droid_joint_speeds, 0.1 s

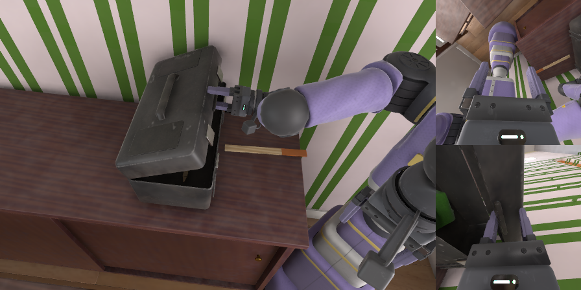R joints 96 16 137 127 22 -107 143, 256 -469 229, 71 -70 4, -3 3 100, 36. L joints 106 9 -70 90 -79 111 -96, 326 -27 338, 0 0 -100, 0 -100 0, 68. Torso joints 358. Camera 591 -60 707, -41 -46 -78, -78 63 4

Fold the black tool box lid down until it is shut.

[-0.58, -0.22, 0.20, -0.06, 0.35, 0.05, 0.29, 0.49, 0.00, -0.02, -0.01, -0.02, -0.01, 0.00, -0.01, 0.00, 0.000]
